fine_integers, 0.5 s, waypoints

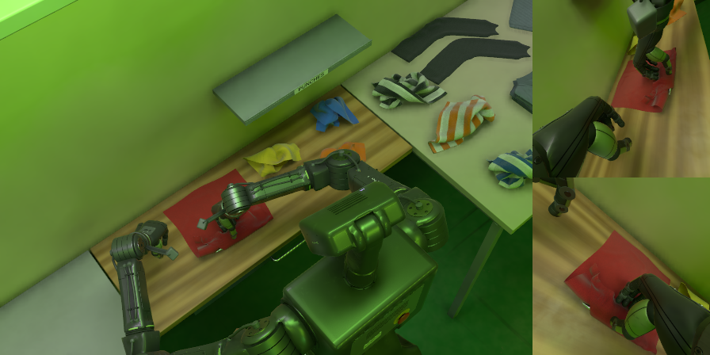R 484 40 828, -27 1 -96, 96 -3 -27, 26, tips 15 26 124, 21 66 125, 4 67 125, -13 65 122, -28 64 109. L 527 228 889, 0 -1 -100, -64 77 0, 11, tips 15 -28 124, 15 -66 125, 7 -44 74, -10 -41 66, -21 -39 60. Base. Camera -325 439 2433, 46 -31 -83, -62 -79 -5
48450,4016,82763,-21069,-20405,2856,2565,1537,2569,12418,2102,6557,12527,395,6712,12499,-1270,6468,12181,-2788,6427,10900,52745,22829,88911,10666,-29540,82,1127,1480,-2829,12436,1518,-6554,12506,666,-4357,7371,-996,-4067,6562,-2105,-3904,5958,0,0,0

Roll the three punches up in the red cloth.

47225,3974,83100,-19925,-19497,4467,1664,1485,3091,12363,2116,6190,12452,394,6428,12509,-1270,6193,12181,-2793,6376,10899,52744,22833,88914,10668,-29541,83,1119,1485,-2763,12395,1500,-6592,12487,656,-4378,7361,-999,-4072,6560,-2082,-3956,5953,1,0,-1
